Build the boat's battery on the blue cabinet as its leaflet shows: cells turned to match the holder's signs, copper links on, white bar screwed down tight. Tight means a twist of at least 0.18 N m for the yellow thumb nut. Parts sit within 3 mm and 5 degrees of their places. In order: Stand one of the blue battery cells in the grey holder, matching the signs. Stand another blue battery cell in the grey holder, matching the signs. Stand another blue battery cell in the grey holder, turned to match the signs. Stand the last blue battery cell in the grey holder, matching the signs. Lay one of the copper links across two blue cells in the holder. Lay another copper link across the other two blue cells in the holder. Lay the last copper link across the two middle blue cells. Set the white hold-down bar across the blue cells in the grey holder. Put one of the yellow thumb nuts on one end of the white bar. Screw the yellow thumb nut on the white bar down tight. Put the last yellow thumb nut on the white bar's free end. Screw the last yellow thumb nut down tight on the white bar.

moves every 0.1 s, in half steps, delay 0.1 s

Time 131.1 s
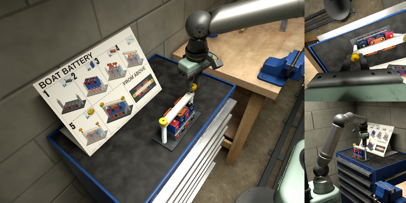C546 R528625386500600499420500440025e616551370

hold
hold
R498500499
R496502499
R497508501
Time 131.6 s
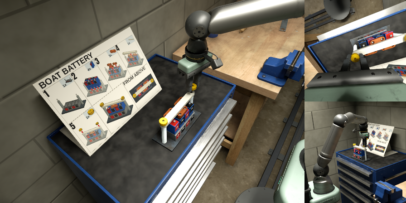C546 R528625386500600499420500440025e616551370

R499510502503500499500
R500510500
R499510497
R500512500
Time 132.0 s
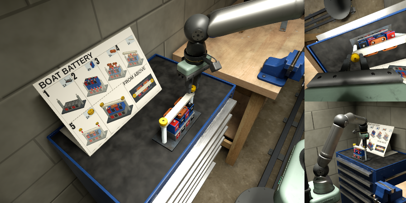C546 R528627386501600501420501440025e615552371

R500512500
R500506500
hold
hold
R501502498499548502500
